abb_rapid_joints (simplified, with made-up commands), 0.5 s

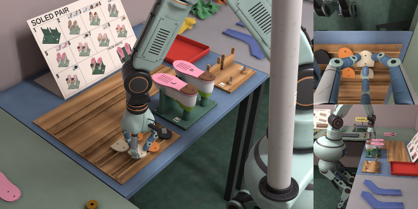R joints -39 26 122 -15 25 -9, 292 258 42, 0 0 -100, 49 87 0, 31, tips 0 -22 147, 21 12 148, -21 11 147. Torso joints 223. Base. Camera -300 861 849, 52 -60 -61, -75 -66 1
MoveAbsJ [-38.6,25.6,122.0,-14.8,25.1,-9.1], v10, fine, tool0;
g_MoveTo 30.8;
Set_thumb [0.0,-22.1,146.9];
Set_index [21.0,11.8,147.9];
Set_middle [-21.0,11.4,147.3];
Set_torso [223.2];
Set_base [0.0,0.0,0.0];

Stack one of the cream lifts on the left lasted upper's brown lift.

MoveAbsJ [-29.3,11.2,129.8,-9.6,30.5,-23.5], v300, fine, tool0;
g_MoveTo 16.2;
Set_thumb [0.0,-14.8,144.3];
Set_index [10.4,6.0,143.7];
Set_middle [-10.8,6.0,143.2];
